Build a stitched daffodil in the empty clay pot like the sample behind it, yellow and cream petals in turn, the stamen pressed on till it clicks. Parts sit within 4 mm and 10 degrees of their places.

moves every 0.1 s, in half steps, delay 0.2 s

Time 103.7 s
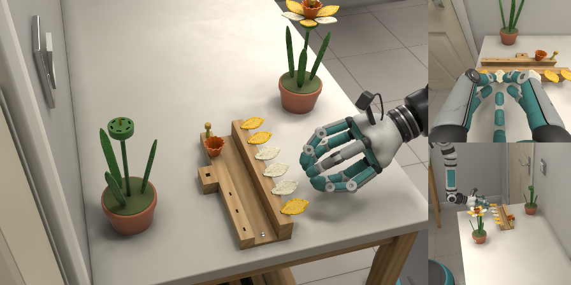C543 R539657401413543476518573566030t500477647i522493647m514518647r487518647l478493647e594527416

R476508496t500502500i498500500m499498500r501499500l501501500
R480504498500500502500t500505500i495501500m497496500r503496500l505502500
R488504499498500504500t500505500
R496502500497500506500t500505500i495502500m496496500r503496500l505502500
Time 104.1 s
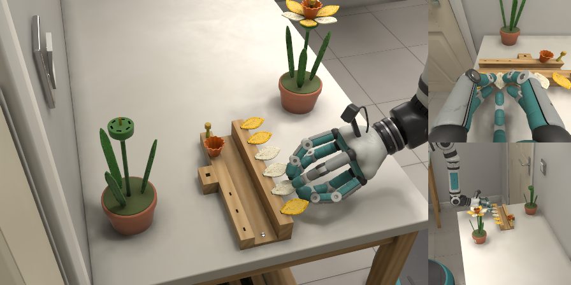C543 R533661399412542476517574566028t500478647i521493647m513518647r487518647l479493647e592533415

R500498502497500508500t500505500i495502500m496496500r503496500l505502500
R502498502499500508500t500505500i495502500m497495500r503496500l505502500
R502498502499500508500t500505500i494502500m497495500r503495500l505501500
R502498500497500506500t500505500i494502500m497495500r504495500l506501500
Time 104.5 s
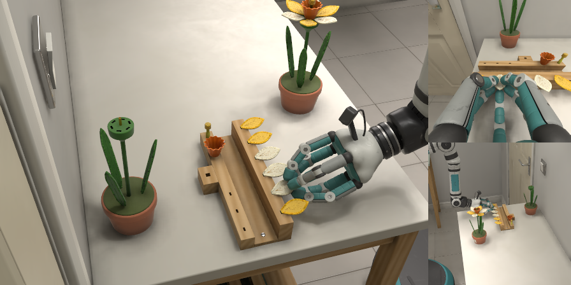C543 R532661399410537476513575565014t500485647i514495647m509512647r491512647l485496647e591537415

Rt500501499i499500499m499499499r504495499l501500499
R500500502500500502500t500500499r504494500
Rr505494501
Rt500506497i492503496m495492496r504495496l508502496
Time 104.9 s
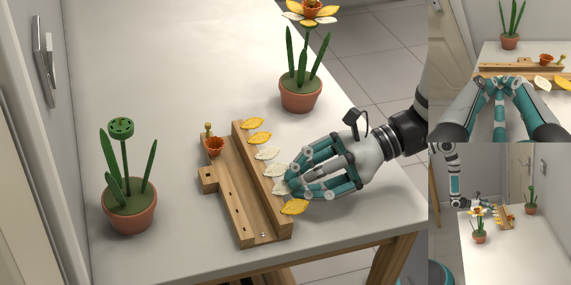C543 R532661399409534475511576564009t500487647i513496648m508511648r494508647l486496648e591538415

Rt500510495i486505493m491487492r507491490l514504493
Rt500512494i482507490m489484489r508489487l518506490
Rr507490490l518505490
Ri484505491
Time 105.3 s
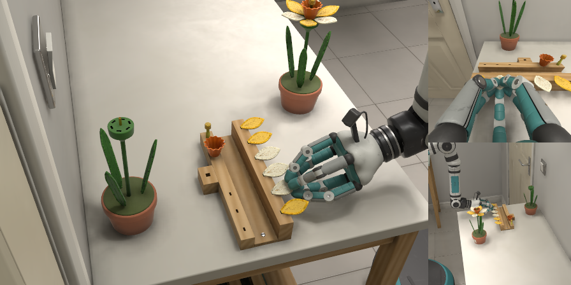C543 R532661399409534475511576564003t500489646i511496647m507510647r497504645l487497647e590539415

R502496502l517503491
R502492502
R502488502
R502484502
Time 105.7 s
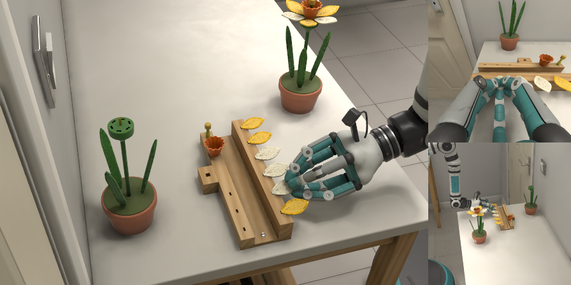C543 R532661399409534475511576564003t500489646i510497647m506510647r497504645l488497647e591538415

R502480502
R500472500500502500500
R489456493498512500500
R471438485498522502500
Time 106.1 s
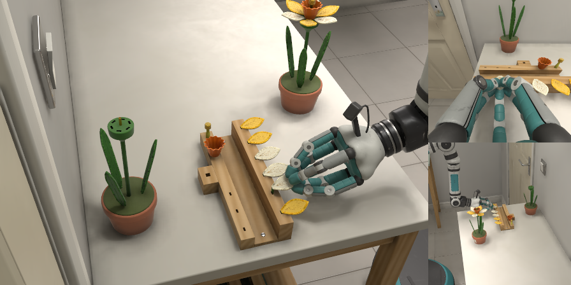C543 R532658399409534476511576564003t500489646i510497647m506510647r497504645l488497647e591535415

R454430476498530504500m490484489r507491492l517503490
R441430470498534504500
R433432465498536502500
R431436465498536502500
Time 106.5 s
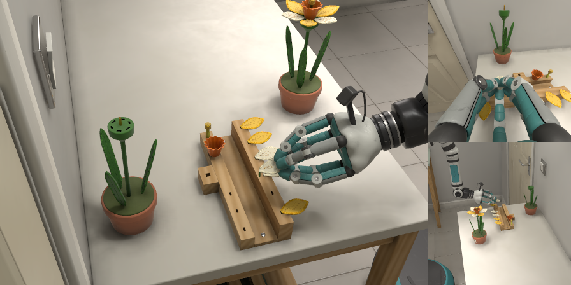C543 R522643394405532494522578559003t500489646i510497647m506510647r497504645l488497647e599523406

R429438467496536504500
R427440467496536504500
R425442467498536502500
R423446469498536502500
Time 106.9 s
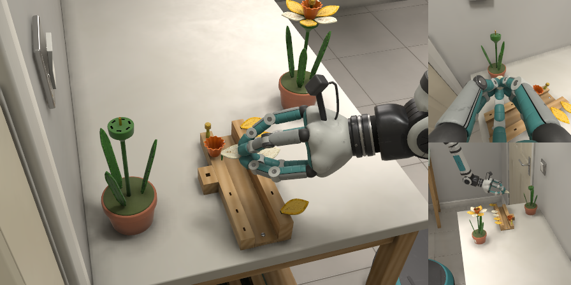C543 R508631388406530516534579550002t500489646i510497647m506510647r497504645l488497647e604519400

R422448472496536502500
R424452477496534502500
R429460485498530504500
R434470494498526504500
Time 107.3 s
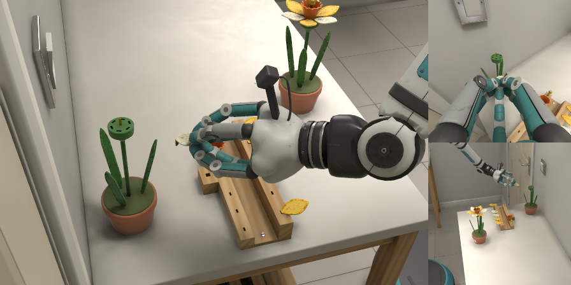C543 R489619381415530543546581536002t500489646i510497647m506510647r497504645l488497647e603528394

R454480500498518502500
R482490502
R498494504
hold
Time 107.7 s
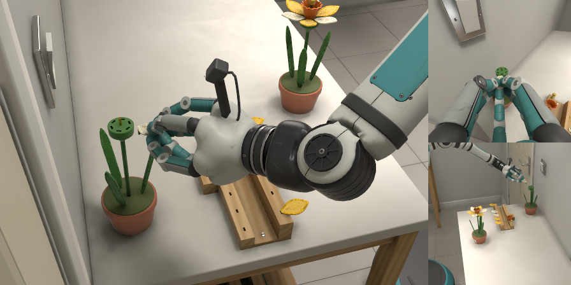C543 R479615380421530554550582529002t500489646i510497647m506510647r497504645l488497647e600539392

hold
R502498502
hold
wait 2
R499498506t499510495i485505491m490485490l518502490
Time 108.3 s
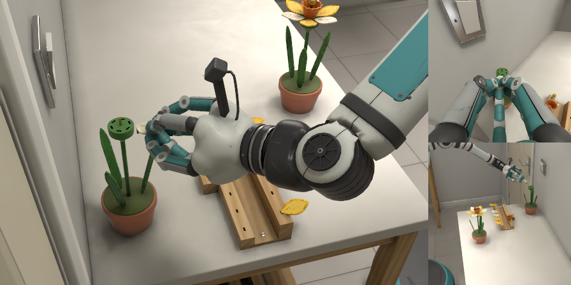C543 R479615380421529553550582529002t500489646i510497647m506510647r497504645l488497647e600539392

R495498510500498500500
R491500515502496498500
R488500521502494498500
R488502523502494498500
R488502521502494498500
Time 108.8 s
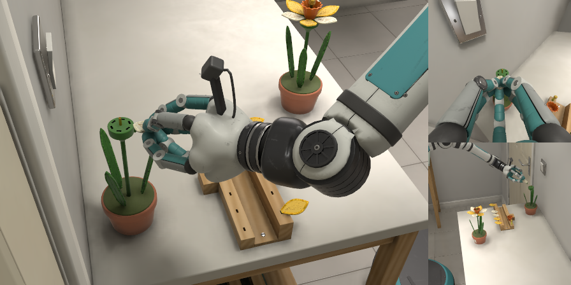C543 R477615381420529552550581530002t500489647i510497647m506510647r497504645l488497647e600539393

R493506515
R497506508500498500500
R500508504
R502508502
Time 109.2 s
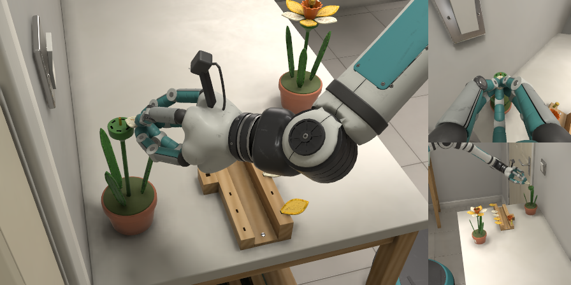C543 R475616385418529550549580534002t500489647i510497647m506510647r497504645l488497647e598539396

R502510502
R502510502
R502508502
R502504502
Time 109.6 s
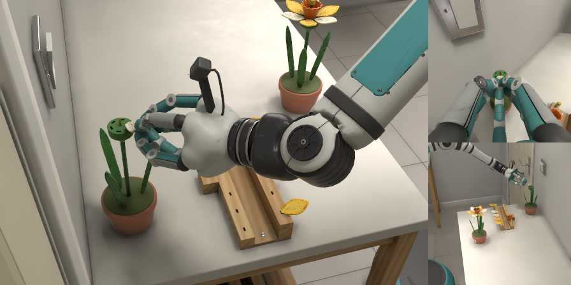C543 R474619385418529549549580534002t500489647i510497647m506510647r497504645l488497647e598541395

hold
hold
hold
hold
